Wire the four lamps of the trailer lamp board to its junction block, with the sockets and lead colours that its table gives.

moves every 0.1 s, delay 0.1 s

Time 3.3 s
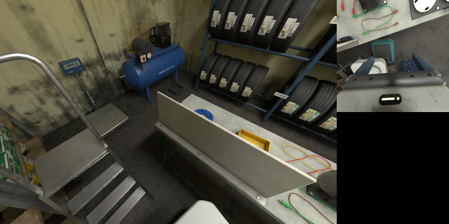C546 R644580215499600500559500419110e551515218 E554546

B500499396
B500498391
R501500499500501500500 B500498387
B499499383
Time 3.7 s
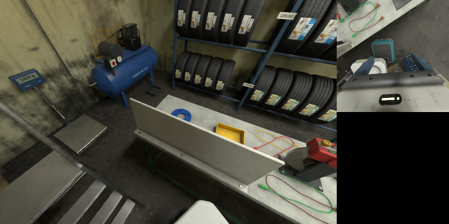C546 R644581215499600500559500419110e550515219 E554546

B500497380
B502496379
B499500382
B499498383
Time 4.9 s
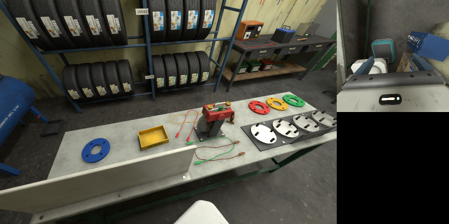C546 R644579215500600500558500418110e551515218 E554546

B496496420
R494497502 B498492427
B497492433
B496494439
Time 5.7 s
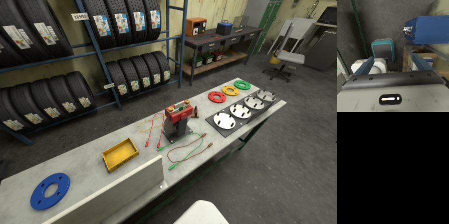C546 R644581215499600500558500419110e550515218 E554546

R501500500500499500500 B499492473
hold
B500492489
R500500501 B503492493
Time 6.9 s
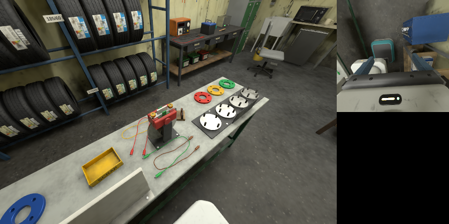C546 R644580216499600500559500419110e550515217 E554546

B530494515
B533495516
B536495516
B538496516
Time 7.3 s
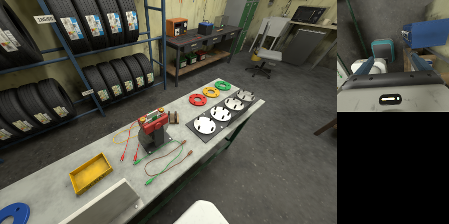C546 R644580216499600500559500419110e549515217 E554546

B540496516
B543497516
B545497516
B547498517
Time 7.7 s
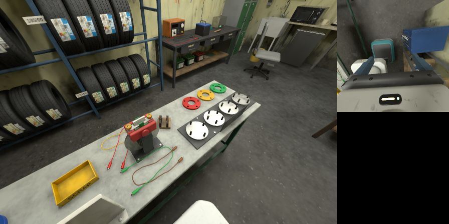C546 R644580216500600500559500419110e549515217 E554546

B548498517
B550499517
B552500517
B554500517
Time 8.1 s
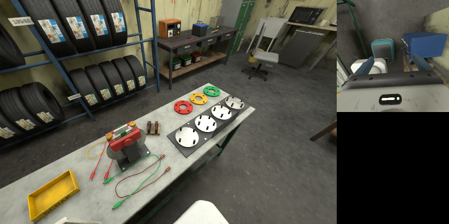C546 R644580216500600500559500419110e549515217 E554546

B555501517
B556502517
B557502515
B558503513
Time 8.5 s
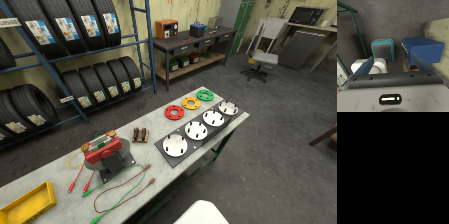C546 R644580216499600500559500419110e548515216 E554546

B559503512
B560503510
B560504507
B561504505
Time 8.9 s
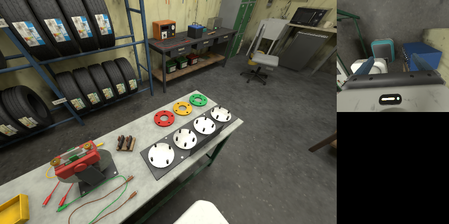C546 R644580216499600500559500419110e548515216 E554546

B561504502
B561503500
B561503497
B560503497
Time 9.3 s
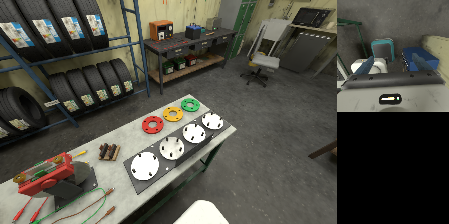C546 R644581216499600500559500419110e548515216 E554546

B560503496
B560502494
B559502493
B558502493
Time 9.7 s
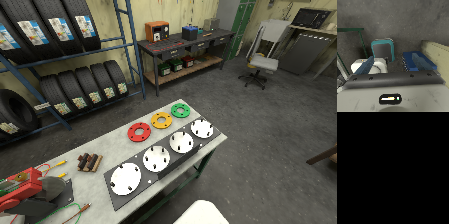C546 R644580215499600500559500419110e548515216 E554546

B557502493
B556501493
B555501493
B553501493
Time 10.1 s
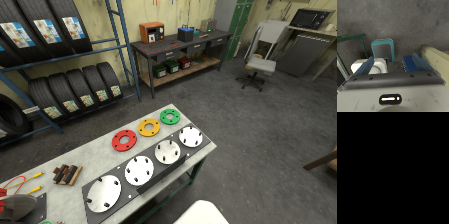C546 R644580216499600500559500419110e548515216 E554546

B552501493
B550500493
B548500494
B546500494
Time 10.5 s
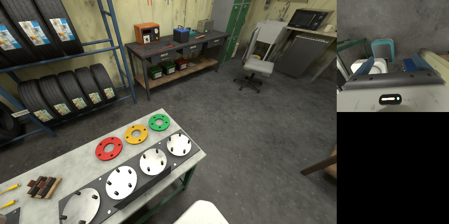C546 R644581215499600500559500419110e548515217 E554546

B545500494
B543499494
B540499494
B537499494
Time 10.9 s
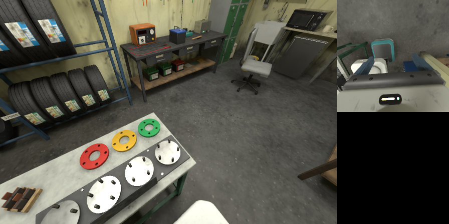C546 R644581215499600500559500419110e549515217 E554546

B535499494
B533499494
B530499494
B527499494
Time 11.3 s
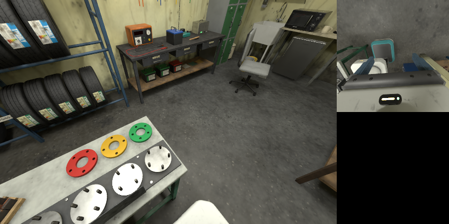C546 R644581215499600500559500419110e549515217 E554546

B525499494
B522498495
B519498495
B516498495
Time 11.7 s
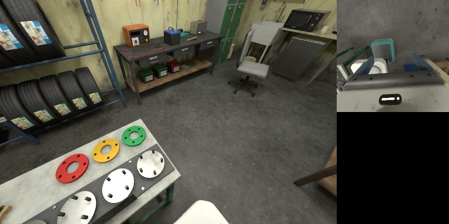C546 R644581215499600500559500419110e550515217 E554546

B513498496
B510498497
B507498497
B504498498
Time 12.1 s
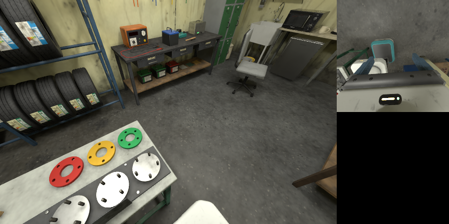C546 R644581216499600500559500419110e550515218 E554546

hold
hold
B500500500
B501500501
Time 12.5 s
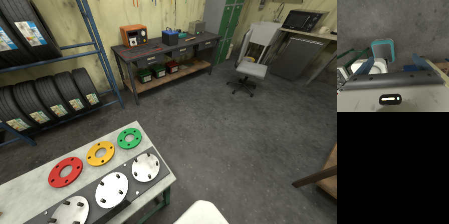C546 R644580216499600500559500419110e551515218 E554546

B503500503
B506500506
B508500511
B511500517
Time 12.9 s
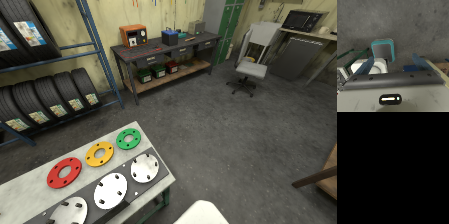C546 R644580216499600500559500419110e550515218 E554546

B514500523
B517501527
B519501531
R500500501 B522501535
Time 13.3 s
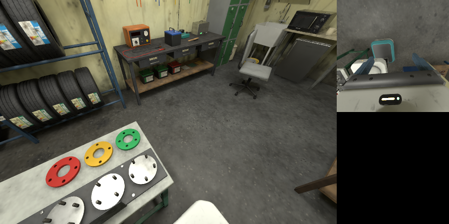C546 R644580216499600500559500419110e550515217 E554546

B524502538
B527502542
B530502545
B532503548
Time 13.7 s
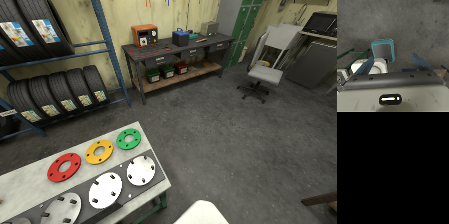C546 R644580216499600500559500419110e550515217 E554546

B534503550
B536504552
B539504553
B540504554
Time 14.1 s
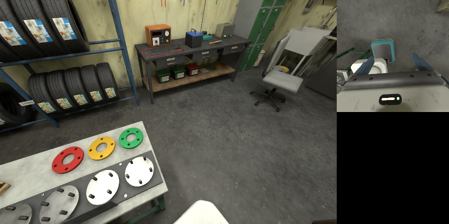C546 R644580216499600500559500419110e549515217 E554546

B543505557
B545506558
B546506558
B548506557
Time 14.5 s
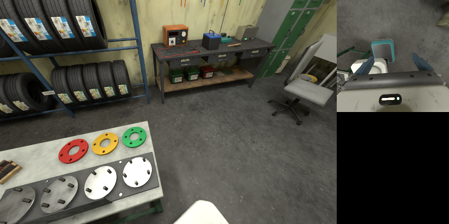C546 R644580216499600500559500419110e549515216 E554546

B549507556
B551507558
B552507557
B555508556
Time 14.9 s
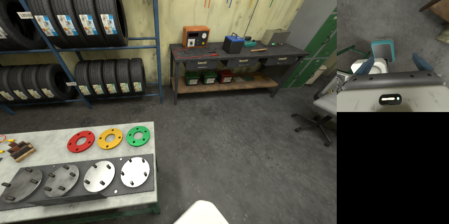C546 R644581216499600500559500419110e549515216 E554546

B556508558
B556508558
B558509558
B559509557
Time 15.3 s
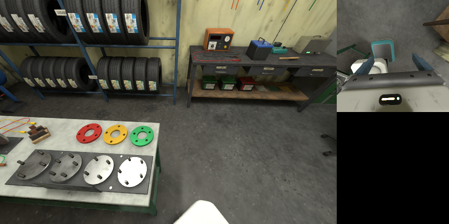C546 R644581216499600500559500419110e548515216 E554546

B560509559
B562509560
B563510561
B562509561
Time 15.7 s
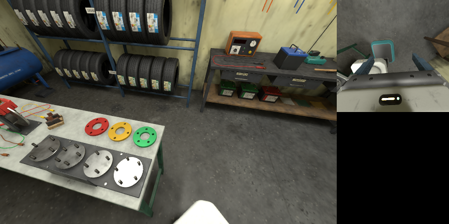C546 R644580216499600500559500419110e548515216 E554546

B563510561
B564511560
B562509559
B562510560
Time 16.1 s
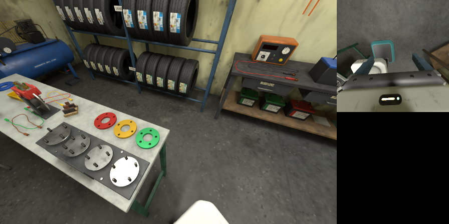C546 R644581216499600499559500419110e548515216 E554546

B562512560
B560510559
B559511558
B559513556
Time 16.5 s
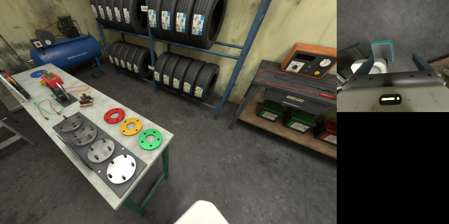C546 R644581216499600500559500419110e548515217 E554546

B557512558
B557513559
B557515556
B553513557
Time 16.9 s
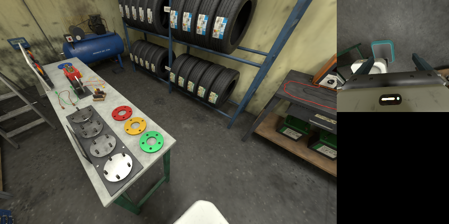C546 R644580216499600500559500419110e548515216 E554546

B551514556
B552517551
B550516551
B549516549
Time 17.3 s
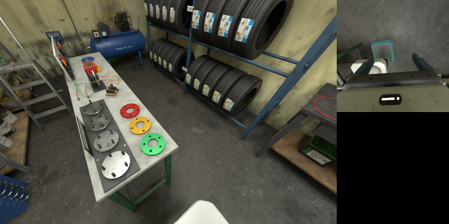C546 R644580216499600499559500419110e548515215 E554546

B549518547
B547517545
B544517545
B543519541
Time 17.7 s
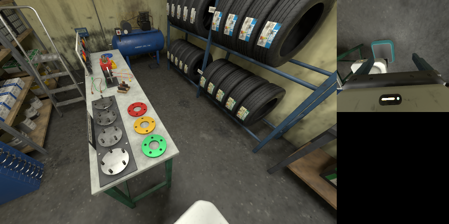C546 R644581216499600500559500419110e549515217 E554546

B542519541
B541519540
B540520536
B538519534
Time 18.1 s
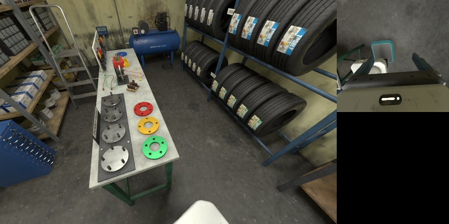C546 R644580216499600500559500419110e549515217 E554546

B536519531
B535520527
B533520524
B531520522
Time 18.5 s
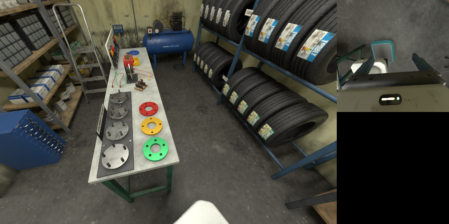C546 R644580216499600500559500419110e549515217 E554546

B528520518
B526520515
B523520512
B520520508
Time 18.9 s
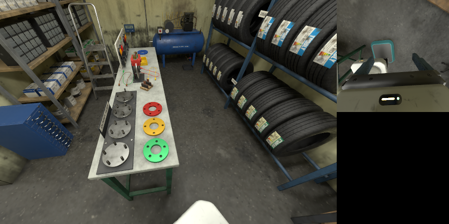C546 R644580216499600500559500419110e550515217 E554546

B517520504
R499500499 B515520500
B512520496
B509520494
